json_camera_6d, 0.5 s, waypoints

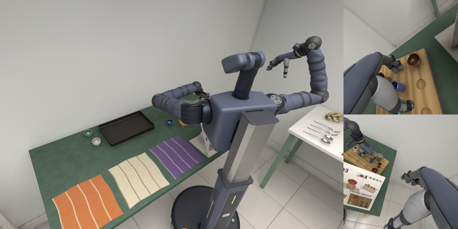R 627 -253 1152, -18 84 51, -47 -53 71, 96, tips 15 -12 123, 21 106 124, 4 106 125, -13 107 122, -28 104 102. L 245 -68 1512, -8 80 59, -76 34 -56, 69, tips 15 -5 124, 24 -89 126, 6 -88 125, -10 -40 66, -21 -39 59. Base. Camera 1760, 7 -80 -59
{"right": {"position": [0.627, -0.253, 1.152], "rotation": [-0.864, 0.112, -0.491, -0.470, -0.527, 0.708], "gripper": 0.096, "thumb": [0.015, -0.012, 0.123], "index": [0.021, 0.106, 0.124], "middle": [0.004, 0.106, 0.125], "ring": [-0.013, 0.107, 0.122], "little": [-0.028, 0.104, 0.102]}, "left": {"position": [0.245, -0.068, 1.512], "rotation": [0.646, 0.495, -0.582, -0.760, 0.339, -0.555], "gripper": 0.069, "thumb": [0.015, -0.005, 0.124], "index": [0.024, -0.089, 0.126], "middle": [0.006, -0.088, 0.125], "ring": [-0.010, -0.040, 0.066], "little": [-0.021, -0.039, 0.059]}, "base": [0.000, 0.000, 0.000]}

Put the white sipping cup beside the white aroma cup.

{"right": {"position": [0.628, -0.253, 1.152], "rotation": [-0.864, 0.113, -0.490, -0.470, -0.527, 0.708], "gripper": 0.096, "thumb": [0.015, -0.012, 0.123], "index": [0.021, 0.106, 0.124], "middle": [0.004, 0.106, 0.125], "ring": [-0.013, 0.107, 0.122], "little": [-0.028, 0.104, 0.102]}, "left": {"position": [0.073, -0.031, 1.442], "rotation": [0.892, 0.323, -0.316, -0.444, 0.504, -0.740], "gripper": 0.068, "thumb": [0.015, -0.005, 0.124], "index": [0.024, -0.089, 0.126], "middle": [0.006, -0.089, 0.125], "ring": [-0.010, -0.040, 0.066], "little": [-0.021, -0.039, 0.059]}, "base": [0.000, 0.000, 0.000]}
